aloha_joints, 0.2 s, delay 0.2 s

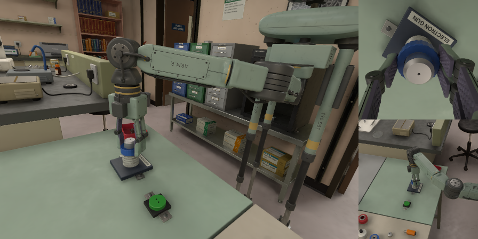R joints -10 100 88 59 82 97 106, 837 -223 73, 0 0 -100, -41 91 0, 52. Torso joints 588. Camera 1072 175 333, -69 -63 -36, -69 72 6
[-0.177, 1.748, 1.537, 1.037, 1.434, 1.688, 1.851, 0.43, 0.588]

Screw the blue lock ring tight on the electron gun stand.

[-0.174, 1.745, 1.533, 1.031, 1.438, 1.691, 2.020, 0.35, 0.588]
